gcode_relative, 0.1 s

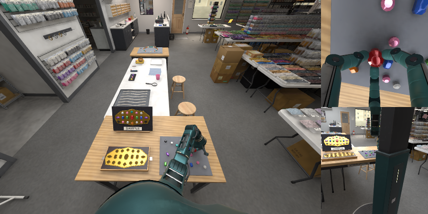R 352 -389 32, 0 0 -100, 54 84 0, 28, tips 0 -20 152, 21 12 152, -20 11 152. Base. Head -19 45. Camera 107 -27 833, 67 -24 -71, -33 -94 0

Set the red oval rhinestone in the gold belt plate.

G91 G1 X0.2 Y-0.9 Z0.0 A0.1 B0.0 C6.6 S13.4
